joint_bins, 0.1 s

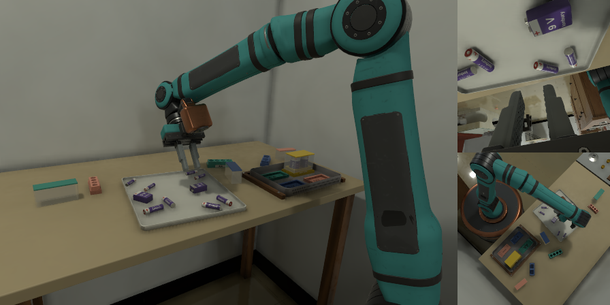R joints -32 12 104 17 104 -157, 488 342 94, -68 -9 -73, 13 -99 0, 23. Camera -243 541 367, 88 -37 -29, -37 -93 6

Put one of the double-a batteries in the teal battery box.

127 121 132 124 118 126 53
